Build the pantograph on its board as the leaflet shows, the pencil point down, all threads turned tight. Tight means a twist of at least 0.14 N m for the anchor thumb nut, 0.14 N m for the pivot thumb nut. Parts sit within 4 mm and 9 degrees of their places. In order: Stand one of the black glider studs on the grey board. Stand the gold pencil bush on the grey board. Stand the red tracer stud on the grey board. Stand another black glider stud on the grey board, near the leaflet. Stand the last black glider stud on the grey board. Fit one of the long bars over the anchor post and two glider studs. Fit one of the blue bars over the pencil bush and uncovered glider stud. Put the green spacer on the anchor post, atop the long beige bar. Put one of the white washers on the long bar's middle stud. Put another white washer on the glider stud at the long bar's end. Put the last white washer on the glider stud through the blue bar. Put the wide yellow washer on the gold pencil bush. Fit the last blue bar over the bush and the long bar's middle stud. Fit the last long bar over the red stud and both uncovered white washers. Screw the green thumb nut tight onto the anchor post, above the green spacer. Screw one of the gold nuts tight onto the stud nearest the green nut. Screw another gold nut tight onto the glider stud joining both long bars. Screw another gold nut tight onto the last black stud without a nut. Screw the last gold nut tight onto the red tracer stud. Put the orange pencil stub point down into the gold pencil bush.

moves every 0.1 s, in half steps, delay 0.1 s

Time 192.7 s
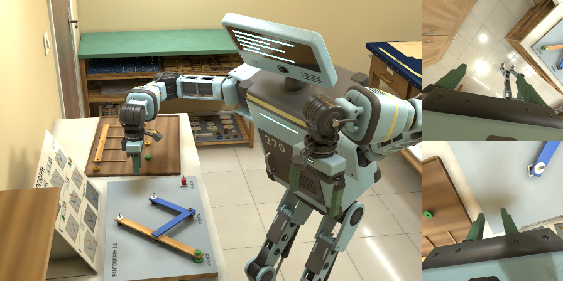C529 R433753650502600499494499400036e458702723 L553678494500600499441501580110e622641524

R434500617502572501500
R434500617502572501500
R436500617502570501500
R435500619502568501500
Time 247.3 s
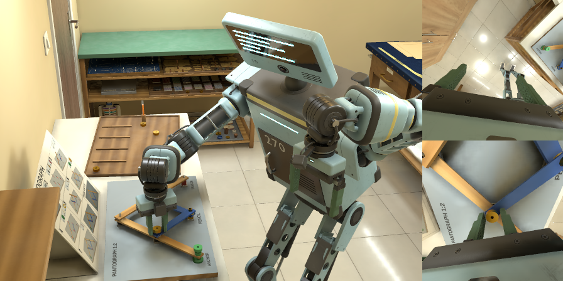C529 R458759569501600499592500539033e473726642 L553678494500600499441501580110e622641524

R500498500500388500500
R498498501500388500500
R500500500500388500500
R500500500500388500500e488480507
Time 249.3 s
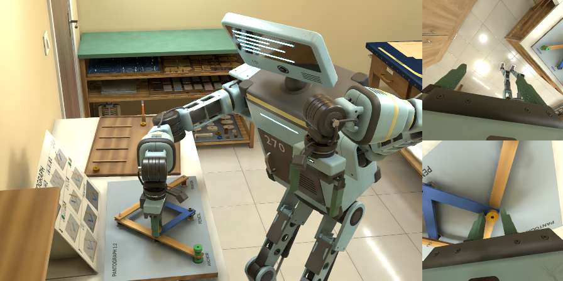C529 R458758569500600499487499401033e463710647 L553678494500600499441501580110e622641524

R500498500500388500500
R500498500500388500500
R500502500500388500500
R500500500500412500500
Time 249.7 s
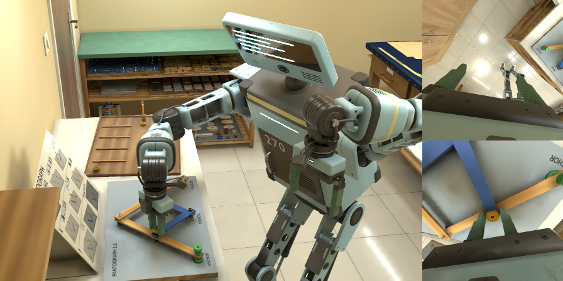C529 R458758569500600499573499432033e463707646 L553678494500600499441501580110e622641524

R500500500500458500500
hold
hold
R500500500500500500482
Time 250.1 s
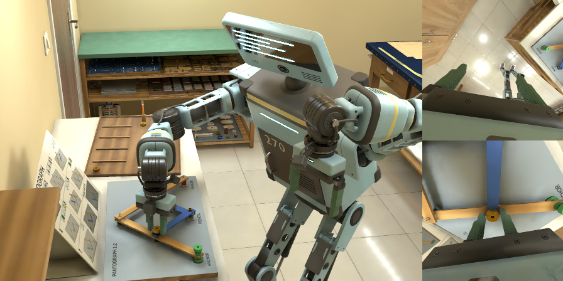C529 R458758569500600500590500456033e463707646 L553678494500600499441501580110e622641524

hold
hold
hold
R500500500500508500500
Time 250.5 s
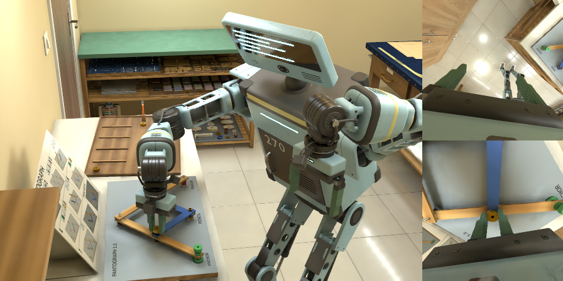C529 R458758569500600500590500456023e463707646 L553678494500600499441501580110e622641524

R500500500500546500500
R500500500500586500490e500500500
R500500500500606500500
R500500500500610500500
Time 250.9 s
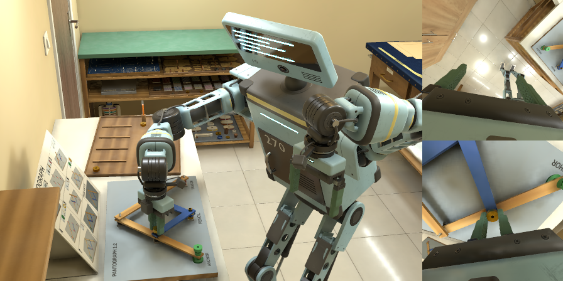C529 R458758569500600499563499423023e463707647 L553678494500600499441501580110e622641524

R501500498500612500500
R501500498500612500500
R501500498500610500500e500504500
R501500498500610500500
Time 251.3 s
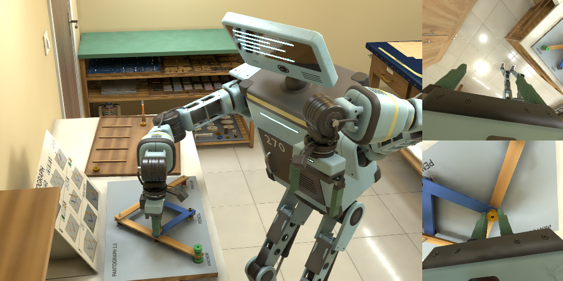C529 R458758569500600500485500401023e463709646 L553678494500600499441501580110e622641524

R500500500500610500500
R501500498498610501500
R501500498498612501500
R501500498498612499500e504508499
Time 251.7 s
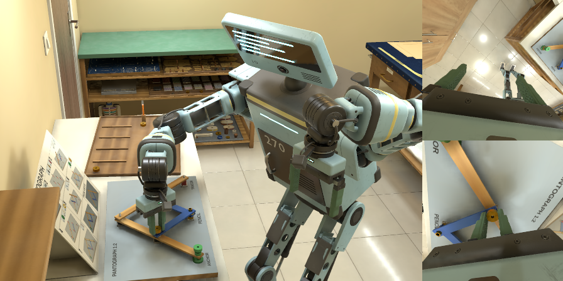C529 R458758569500600499417499444023e464711646 L553678494500600499441501580110e622641524

R501500498500610500500
R501500498500610500500
R501502498498612499500
R500500500498610499500e502512501
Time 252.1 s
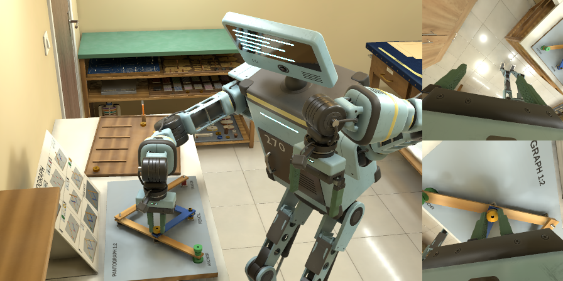C529 R458758569500600500403500524023e465714645 L553678494500600499441501580110e622641524

R501500498498610499500
R501500498500612500500
R501500498500610500500
R500502500499610502500e504512499
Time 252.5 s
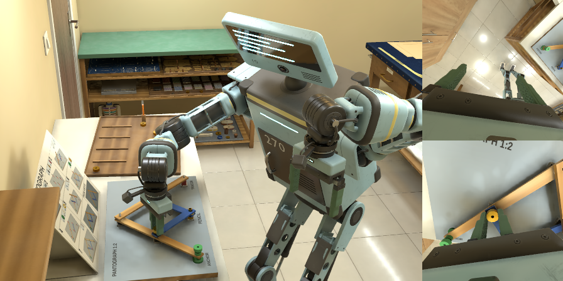C529 R458758569500600500443500582023e466717645 L553678494500600499441501580110e622641524

R500502500499610502500
R500502500500612500500
R500502500498612499500
R500502500500610500500
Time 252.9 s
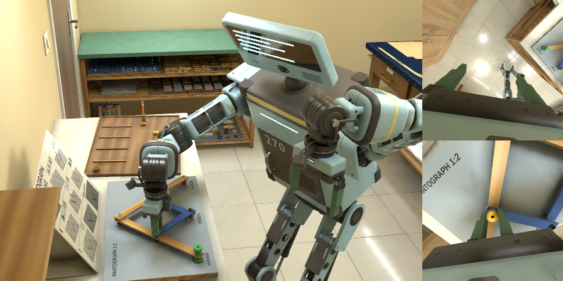C529 R458758569500600500532500595023e468720644 L553678494500600499441501580110e622641524

R500502500500610500500e509514496
R500502500500604500500
R500502500500566500500
hold
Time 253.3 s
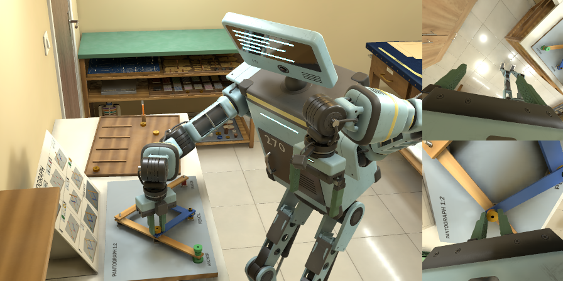C529 R458758569500600499586500551023e470723643 L553678494500600499441501580110e622641524

hold
hold
R500502500500500500510
hold
hold
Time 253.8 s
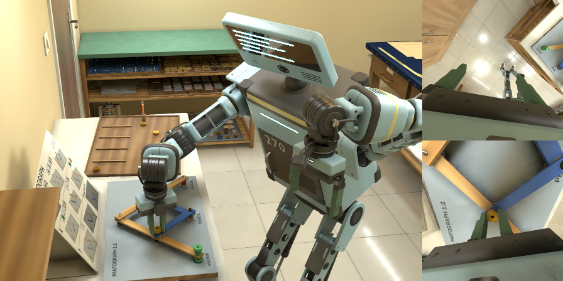C529 R458758569500600499591500542023e470724643 L553678494500600499441501580110e622641524

R500498500
R500498500500474500500
R500498500500430500500
R500500500500398500500
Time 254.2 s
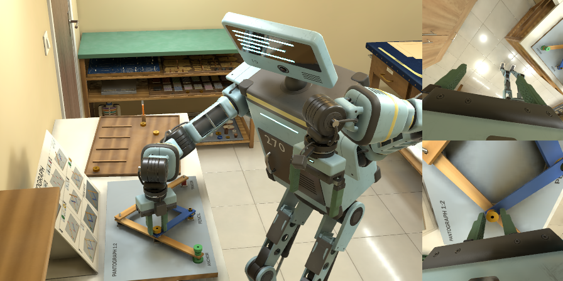C529 R458758569500600499587500549033e470724643 L553678494500600499441501580110e622641524

R500500500500388500500e486480507
R500500500500388500500
R498500499500388500500
R500500500501386498500
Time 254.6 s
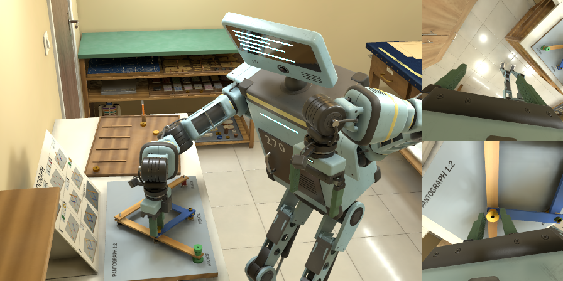C529 R458758569500600499526501596033e468720644 L553678494500600499441501580110e622641524

R500500500500388500500
R500500500500388500500e490480506
R500498500500388500500
R500498500500388500500
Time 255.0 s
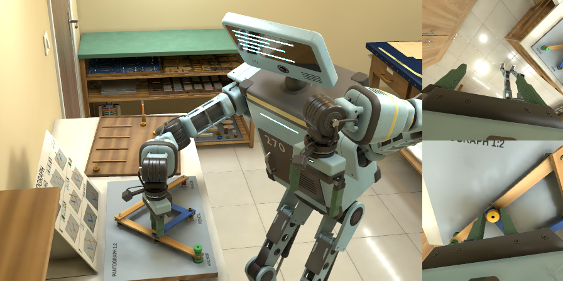C529 R458759569500600499454501589033e466717645 L553678494500600499441501580110e622641524

R500502500500386500500
R500500500500386500500
R500500500500388500500
R500500500500388500500e493482502
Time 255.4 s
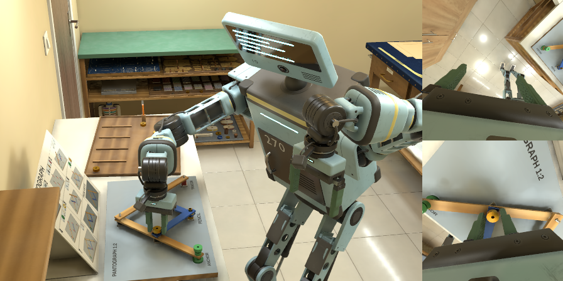C529 R458758569500600499401500514033e465714646 L553678494500600499441501580110e622641524

R498500499500388500500
R498500499500388500500
R500500500500386500500
R500498500500386500500
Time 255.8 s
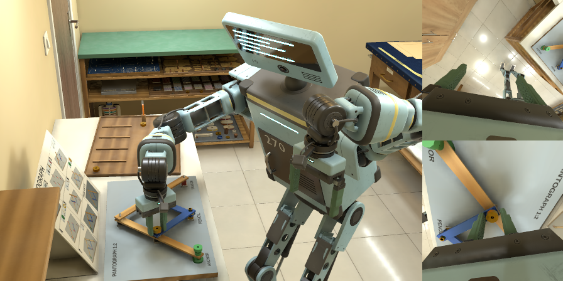C529 R458758569500600499424500436033e464711646 L553678494500600499441501580110e622641524

R500500500500388500500
R502500501500388500500e496486501
R502500501500388500500
R500498500500386500500
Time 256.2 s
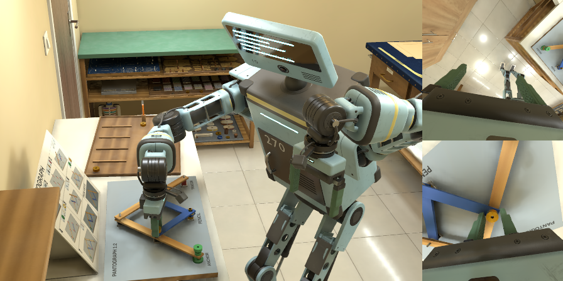C529 R458758569501600499487499401033e463709646 L553678494500600499441501580110e622641524

R500500500500388500500
R500500500500388500500
R500500500500386500500e498488501
R500500500498412499500
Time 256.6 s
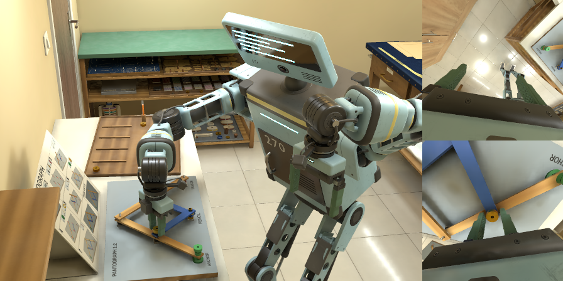C529 R458758569500600500565499424033e463707646 L553678494500600499441501580110e622641524

R498500499498458499500
R500502500
hold
hold
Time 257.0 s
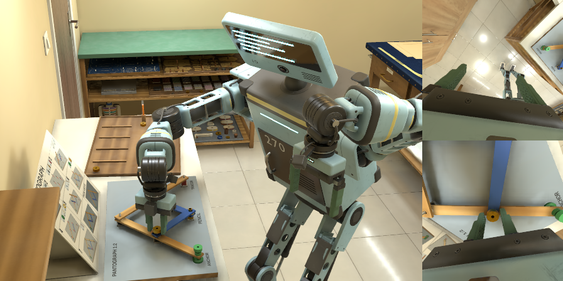C529 R458758569501600499594499466033e462706647 L553678494500600499441501580110e622641524

hold
R500500500500500500482
hold
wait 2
R500500500500508500500
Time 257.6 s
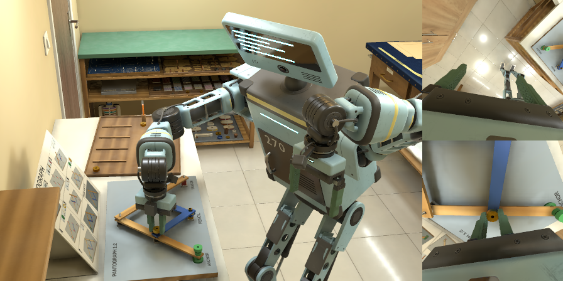C529 R458758569501600499594499466023e462706647 L553678494500600499441501580110e622641524

R500500500500546500500
R500500500500588500500
R500500500500606500500
R500500500500610500500e501504496
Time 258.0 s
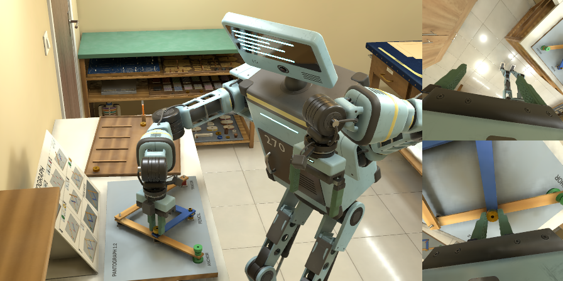C529 R458758569500600499577499437023e463707647 L553678494500600499441501580110e622641524

R500500500500610500500
R500500500500610500500
R500500500500610500500
R500500500501612498500e503506497
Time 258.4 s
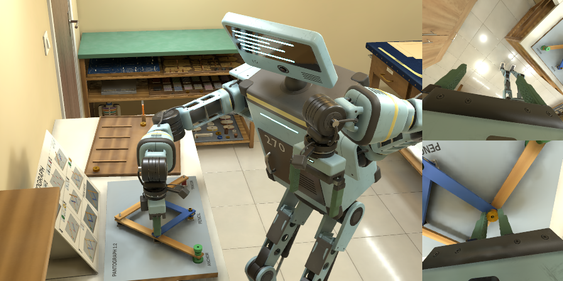C529 R458758569500600499506499400023e463709647 L553678494500600499441501580110e622641524

R502500499501612498500
R502500499500610500500
R502500499500610500500
R501500498500612500500e502508501
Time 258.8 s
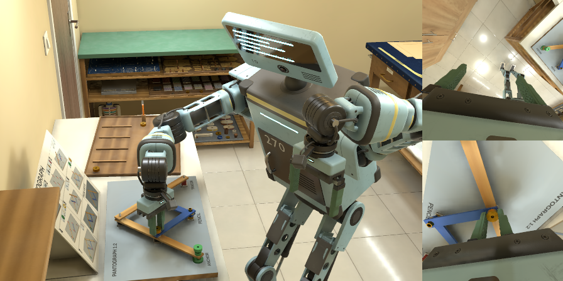C529 R458758569500600499431500428023e464711646 L553678494500600499441501580110e622641524

R501500498498612499500
R501500498498610499500
R501500498498610499500
R501502498498610499500e504510499
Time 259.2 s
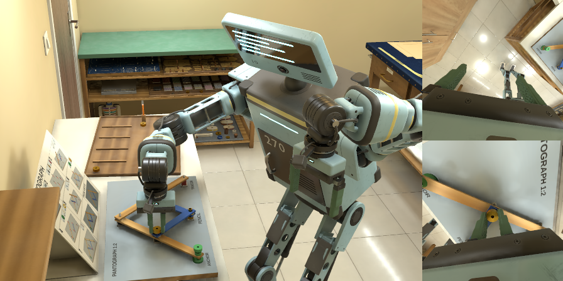C529 R458758569500600500400500503023e464713646 L553678494500600499441501580110e622641524

R501502498498610499500
R501502498500610500500
R501502498500612500500
R501502498498612499500
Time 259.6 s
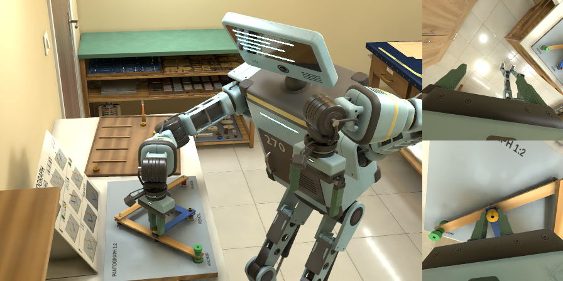C529 R458758569500600500434500576023e466716645 L553678494500600499441501580110e622641524

R501502498498610501500e504512499
R501502498499610502500
R498502499500612500500
R498502499498612499500
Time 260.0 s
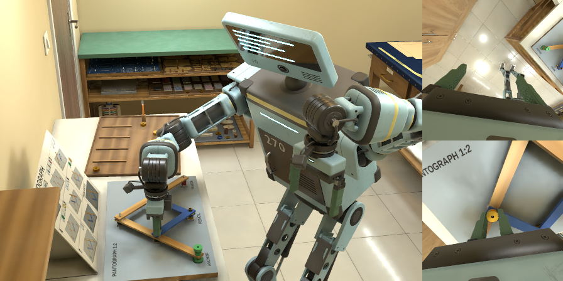C529 R458758569500600500512500599023e467719644 L553678494500600499441501580110e622641524

R500502500500610500500
R500502500499602502500e507514496
R500502500499564502500
R500502500500524500500
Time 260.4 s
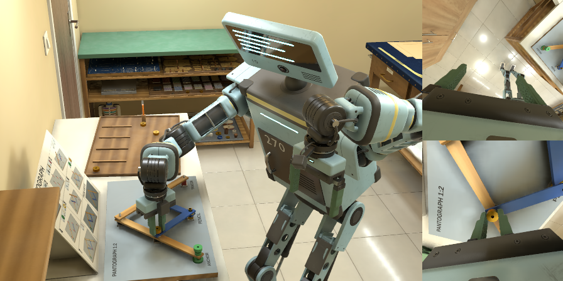C529 R458758569500600500580500560023e470723643 L553678494500600499441501580110e622641524

hold
hold
R500502500500500500510
hold
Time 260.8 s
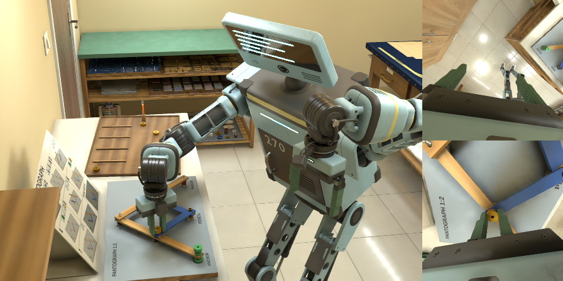C529 R458758569500600500586500551023e470723643 L553678494500600499441501580110e622641524

hold
hold
R500498500500492500500
R500498500500456500500
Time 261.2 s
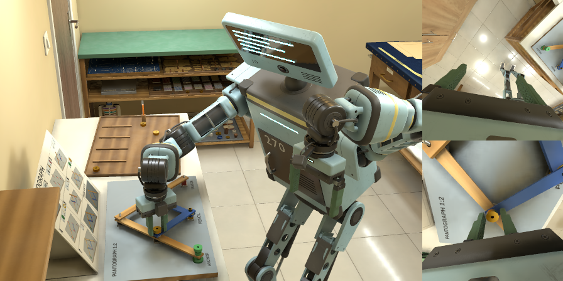C529 R458759569500600500586500551033e470723643 L553678494500600499441501580110e622641524

R500500500500416500500
R498500499500398500500
R498500499500396500500
R499500502500396500500e488480507
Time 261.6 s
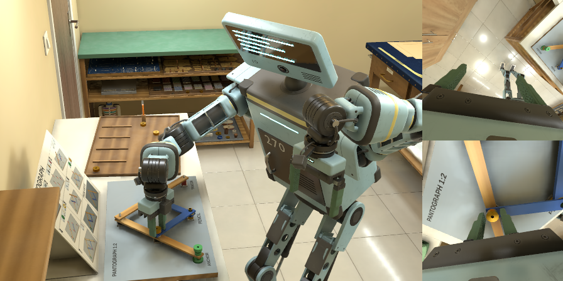C529 R458759569500600500557500582033e469721644 L553678494500600499441501580110e622641524

R500498500500396500500
R500498500500396500500
R500502500501396498500
R500500500501394498500
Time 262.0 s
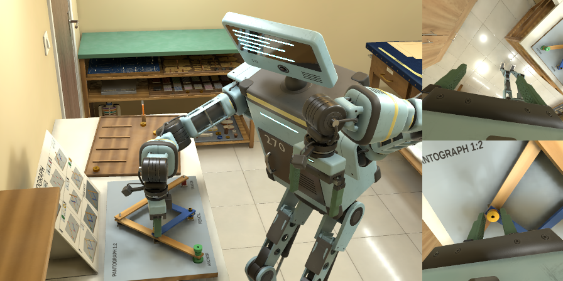C529 R458759569500600500474500596033e467718645 L553678494500600499441501580110e622641524

R500500500500394500500
R500500500500396500500e491484504
R500498500500396500500
R500498500500396500500
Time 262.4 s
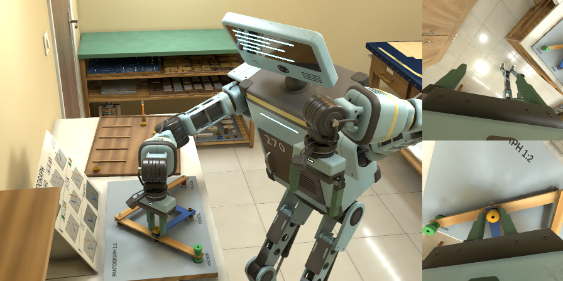C529 R458759569500600499418500557033e465715646 L553678494500600499441501580110e622641524

R500498500500394500500
R498500499500396500500
R500500500500396500500e495486503
R500500500500396500500
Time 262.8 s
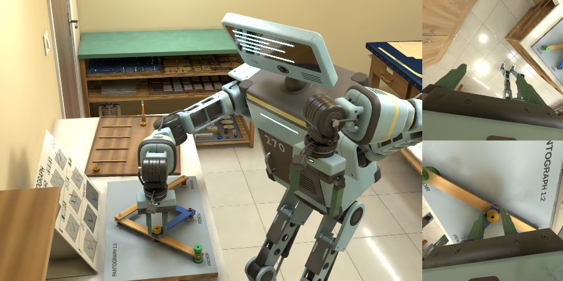C529 R458758569500600499404500473033e464713646 L553678494500600499441501580110e622641524

R500500500500396500500
R500500500500394500500
R500500500500402500500
R500500500500438500500
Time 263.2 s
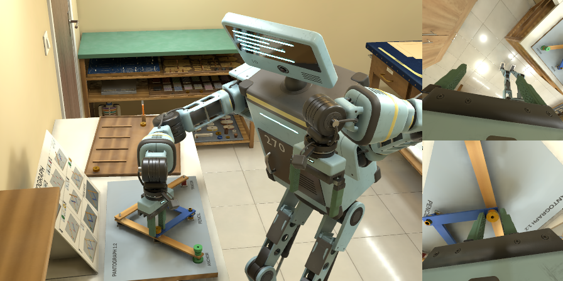C529 R458758569500600499451499413033e463710646 L553678494500600499441501580110e622641524

hold
hold
hold
R500500500500500500482
hold
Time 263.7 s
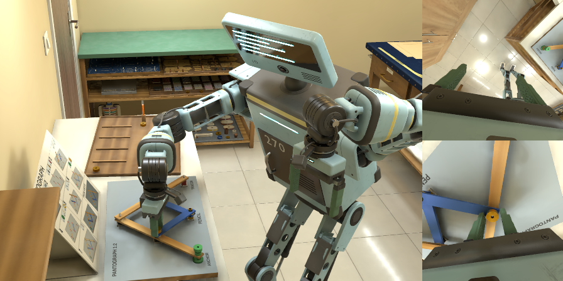C529 R458758569500600499476499403033e463710647 L553678494500600499441501580110e622641524

hold
hold
R500500500500524500500
R500500500500564500500e500498500
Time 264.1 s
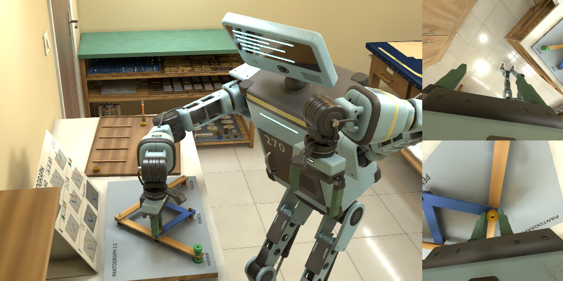C529 R458758569500600499476499403023e463710647 L553678494500600499441501580110e622641524

R500500500500592500500
R500500500500602500500
R501500498500604500500
R501500498500602500490
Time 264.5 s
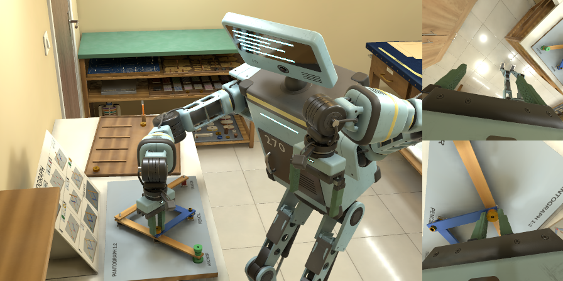C529 R458758569500600499425499433023e463711646 L553678494500600499441501580110e622641524

R500500500500602500500e502508499
R500500500498604499500
R500500500498604499500
R501500498500602500500
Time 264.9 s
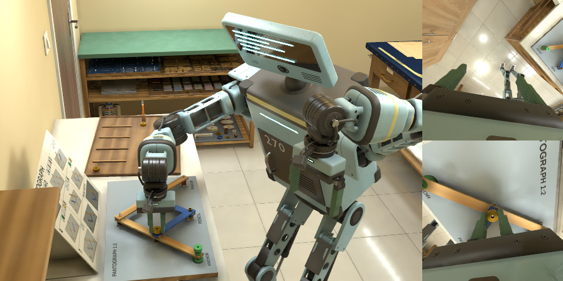C529 R458758569500600499400500504023e464713646 L553678494500600499441501580110e622641524

R501500498500602500500e505508497
R501502498498602499500
R500502500498604499500
R501502498500602500500
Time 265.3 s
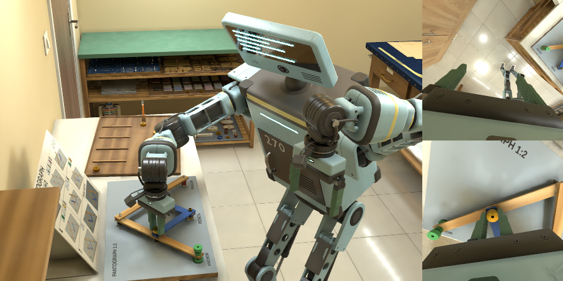C529 R458758569500600500431500573023e465716645 L553678494500600499441501580110e622641524

R501502498500602500500e505510497
R501502498498604499500
R500502500498582499500
R500502500500542500500
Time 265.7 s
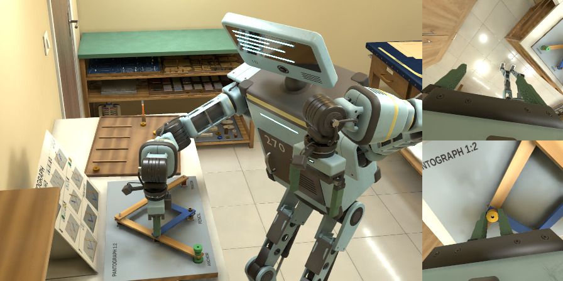C529 R458758569500600500501500600023e467718645 L553678494500600499441501580110e622641524

R500500500500514500490
hold
hold
hold
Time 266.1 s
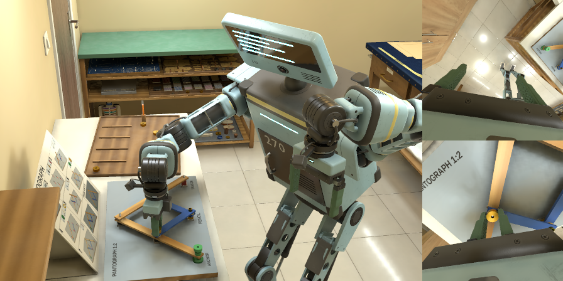C529 R458758569500600499518500598024e467719645 L553678494500600499441501580110e622641524

hold
R500500500500502500510
hold
hold
hold
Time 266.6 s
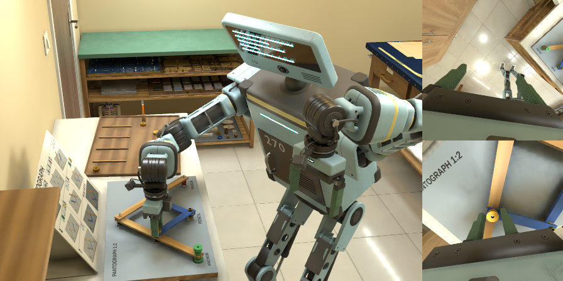C529 R458758569500600499519500598034e467719645 L553678494500600499441501580110e622641524

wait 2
R500478500
R497458505500498500503
R478456536500494500500e468464535
R456470571500488500500e447458573
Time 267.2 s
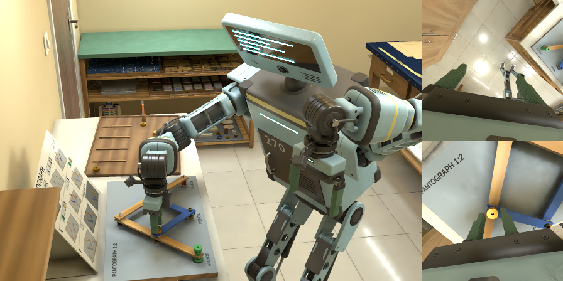C529 R458754569500600499518501598034e466717645 L553678494500600499441501580110e622641524

R439484596500478500500e448474596
R434496607501468498500e459494601
R434500609501458498500e466500603
R434500607500450500500e475496601
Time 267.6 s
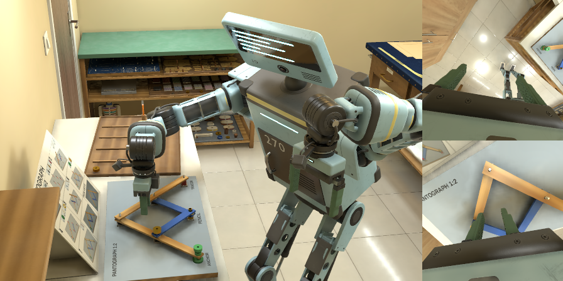C529 R446750588500600499502501600037e456712663 L553678494500600499441501580110e622641524

R434500609500444500500e482492599
R434498609500440500500
R433502611502436501500
R434500609502432501500
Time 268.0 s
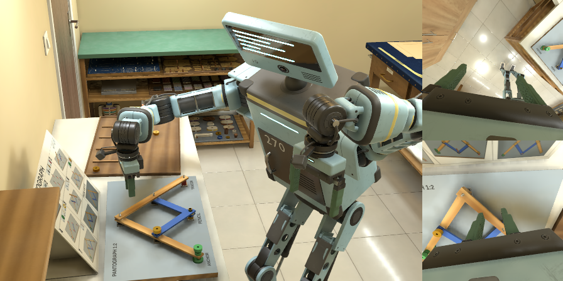C529 R432750612500600499462501593037e452711685 L553678494500600499441501580110e622641524

R434500609500430500500
R432500608500430500500
R432500608500432500500
R434500609502434501500e511480561
